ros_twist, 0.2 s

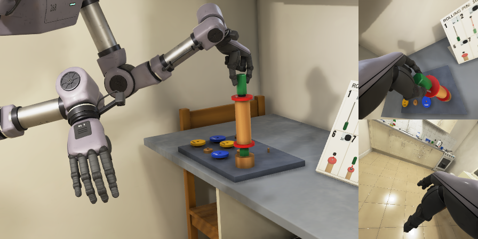R 307 -393 229, 24 -2 -97, 28 -96 9, 96, tips 15 -12 123, 26 105 124, 5 106 125, -16 106 122, -40 102 103. L 479 352 294, 0 -1 -100, -54 -84 0, 19, tips 15 -22 125, 22 -69 126, 5 -44 64, -12 -43 57, -28 -39 52. Base. Camera 702 -1442 623, -22 95 -24, 97 21 -7

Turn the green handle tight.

right_twist: {linear: {x: 0.000, y: 0.000, z: 0.000}, angular: {x: 0.00, y: 0.00, z: 0.00}}
right_gripper: {position: 0.096}
right_thumb: {thumb_x: 0.000, thumb_y: 0.000, thumb_z: 0.000}
right_index: {index_x: 0.000, index_y: 0.000, index_z: 0.000}
right_middle: {middle_x: 0.000, middle_y: 0.000, middle_z: 0.000}
right_ring: {ring_x: 0.000, ring_y: 0.000, ring_z: 0.000}
right_little: {little_x: 0.000, little_y: 0.000, little_z: 0.000}
left_twist: {linear: {x: -0.001, y: -0.008, z: 0.003}, angular: {x: 0.01, y: -0.04, z: 1.48}}
left_gripper: {position: 0.017}
left_thumb: {thumb_x: -0.001, thumb_y: -0.022, thumb_z: 0.000}
left_index: {index_x: 0.001, index_y: 0.022, index_z: 0.000}
left_middle: {middle_x: 0.000, middle_y: 0.002, middle_z: 0.039}
left_ring: {ring_x: 0.000, ring_y: 0.011, ring_z: 0.033}
left_little: {little_x: 0.005, little_y: 0.006, little_z: 0.028}
cmd_vel: {linear: {x: 0.000, y: 0.000}, angular: {z: 0.00}}
